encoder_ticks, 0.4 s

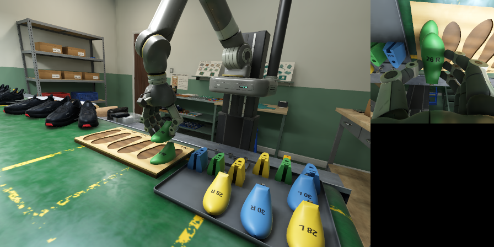R joints 19 42 16 108 -32 55 77, 513 -62 127, -24 -2 -97, 9 -100 -1, 46, tips 0 -33 175, 30 35 178, 0 36 178, -30 30 178. Torso joints 853. Base. Camera 966 358 317, -78 -57 -26, -60 80 7
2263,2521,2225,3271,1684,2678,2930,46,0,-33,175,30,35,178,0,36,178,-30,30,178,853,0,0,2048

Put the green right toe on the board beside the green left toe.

2299,2588,2193,3215,1671,2657,2881,31,0,-6,165,30,18,174,0,23,175,-30,15,174,852,0,0,2048
